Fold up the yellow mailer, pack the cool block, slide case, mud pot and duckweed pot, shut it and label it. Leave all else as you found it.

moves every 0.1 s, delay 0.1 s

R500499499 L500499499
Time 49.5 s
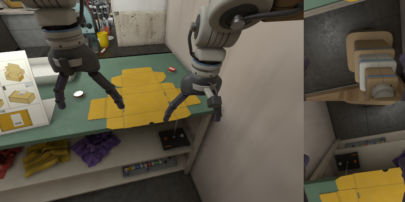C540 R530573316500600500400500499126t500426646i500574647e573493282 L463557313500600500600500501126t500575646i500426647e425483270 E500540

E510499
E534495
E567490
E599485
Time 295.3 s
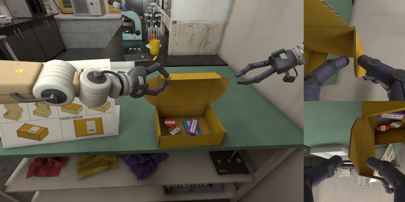C538 R583562362425562524469500405034t500474646i500525646e614519284 L511557351574526562511404528017t500516645i500482646e408523288 E497538

L474495493495498498500t500502501e481493490
L474496494491497497500t500497501
L476497497482495495500
L477498500475492492500
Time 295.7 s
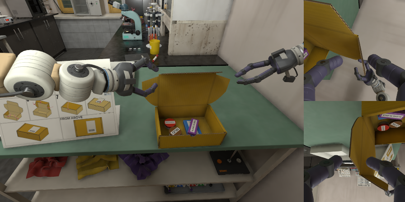C538 R583562362425562524469500405034t500474646i500525646e614518284 L500555349572532561503410543034t500526646i500475647e398519283 E497538

L478499501472490491500
L479499501470490491500
L480499501470491491500
L480499502471490491500
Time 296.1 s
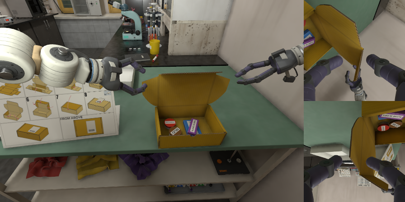C538 R583562362425562524469500405034t500474646i500525646e614519284 L492556350570545556486432572033t500526646i500475647e396517281 E497538

L483502505470490491500e505498502
L488506508471490491500e512500507
L496511514471490491500
L502515517473491491500
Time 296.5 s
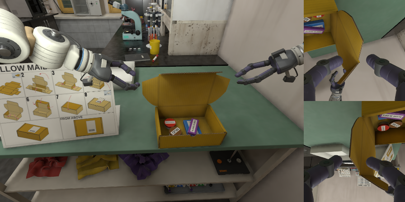C538 R583562362425562524469500405034t500474646i500525646e614519284 L485557352570557543467473590033t500526646i500475647e396517281 E497538

L503510511483495495500
hold
L499499498500499500500
hold
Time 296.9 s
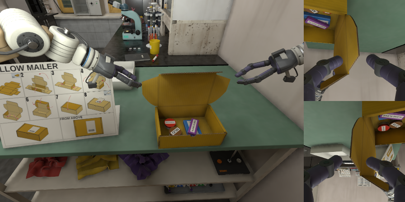C538 R583562362425562524469500405034t500474646i500525646e614518284 L486562356572562532458500591033t500526646i500475647e403519285 E497538

hold
L499499499
hold
R495500499 L501500499
R489504502500499500500 L505504501
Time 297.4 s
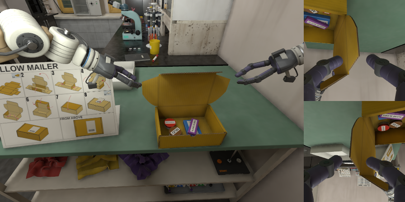C538 R583562362425562524469500405034t500474646i500525646e614519284 L486562357571562533458500591033t500526646i500475647e403520286 E497538

R485507503 L509508503500499500500
R483508503 L512509504
R484508502 L513508504
R484509501 L513508504
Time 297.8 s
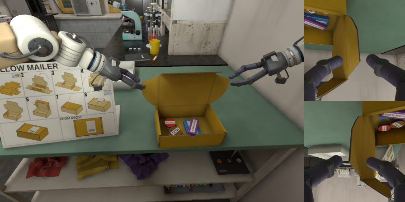C538 R578565364425562523470500405034t500474646i500525646e613520286 L490565358571562534457500590033t500526646i500475647e407521287 E497538

R487506501 L509506502
R493502499 L504502500
hold
hold
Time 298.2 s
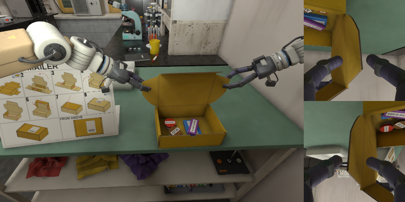C538 R573569365425562523470500405034t500474646i500525646e612522286 L494569360571562534457500590033t500526646i500475647e411523289 E497538

hold
Rt500505500i500496500 Lt500495500i500505500
L499499498
R499498497t500505500i500496500 L499499497t500495500i500505500
